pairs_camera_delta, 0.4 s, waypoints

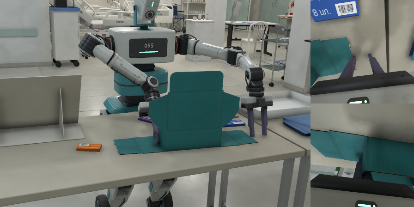R 20 147 1505, 17 88 -44, 96 -5 26, 3. L 452 131 1635, 8 99 11, 96 -11 25, 49. Base. Camera 607, 3 -96 -29

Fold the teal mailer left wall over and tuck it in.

R: position x=+0 y=+7 z=+2 rotation rx=+0.0 ry=+0.0 rz=-0.1 grip=-2 | L: position x=-10 y=+3 z=-3 rotation rx=+0.1 ry=+0.1 rz=+0.2 grip=+1 | base forward=+0 left=+0 turn_left=+0.0
